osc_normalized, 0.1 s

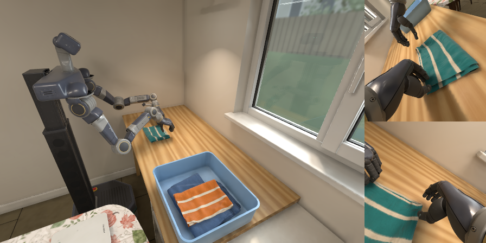R 574 -77 876, 3 17 -98, 100 0 3, 40, tips 15 19 124, 21 75 125, 4 74 125, -13 75 121, -28 77 109. L 569 127 833, 0 -5 -100, -8 100 -5, 14, tips 15 -33 125, 21 -61 125, 4 -61 125, -13 -62 122, -28 -64 109. Base. Camera 213 -1161 1542, 37 81 -46, 91 -42 0

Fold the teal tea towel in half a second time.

[0.000, 0.000, 0.000, 0.000, 0.000, 0.000, 0.16, 0.000, 0.000, 0.000, 0.000, 0.000, 0.000, 0.000, 0.000, 0.000, 0.000, 0.000, 0.000, 0.000, 0.000, 0.000, 0.000, -0.001, -0.018, -0.019, -0.006, -0.003, 0.71, 0.000, 0.000, 0.000, 0.000, 0.000, 0.000, 0.000, 0.000, 0.000, 0.000, 0.000, 0.000, 0.000, 0.000, 0.000, 0.000, 0.000, 0.000]
